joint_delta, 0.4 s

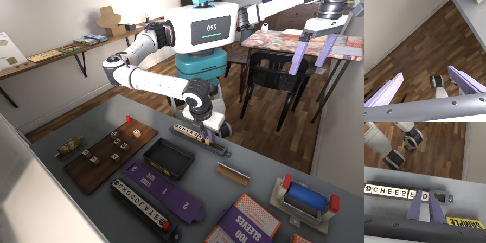R joints 83 44 -86 83 -77 86 -83, 491 -201 49, -16 27 -95, 86 51 0, 19. L joints 118 42 -102 90 -69 97 -133, 481 229 228, 0 0 -100, 0 -100 0, 128. Torso joints 286. Camera 873 -435 526, -71 25 -66, 39 92 -8

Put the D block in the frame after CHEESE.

R490499498495494491494492
